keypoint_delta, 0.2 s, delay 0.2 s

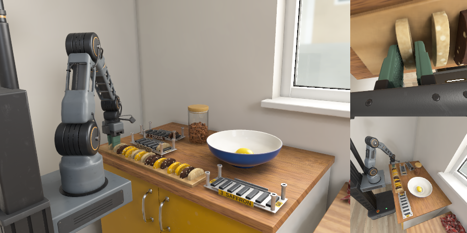R -295 423 1215, 0 100 -1, 72 -1 -69, 20. Base. Camera 1362, -1 24 97, 100 3 0

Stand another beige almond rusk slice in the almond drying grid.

R500501500506500495494501506 B500500500
